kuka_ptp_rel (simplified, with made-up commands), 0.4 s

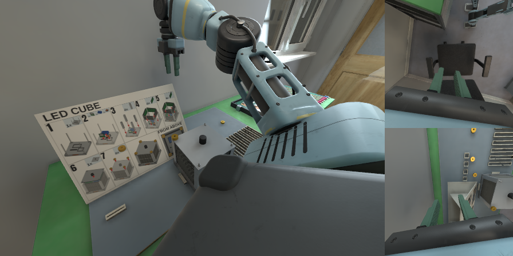R joints -25 141 56 36 114 -106 -91, 590 -513 1123, 0 1 -100, -99 13 0, 44. L joints 151 79 -85 122 116 -116 126, 346 381 1083, 0 0 -100, -97 25 0, 26. Torso joints 364. Base. Head -55 38. Camera 178 -71 1277, 45 -65 -62, -82 -57 0

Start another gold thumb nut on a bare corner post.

R: PTP_REL {A1 -2.68, A2 2.44, A3 -0.08, A4 -6.43, A5 0.01, A6 -0.46, A7 -3.03}
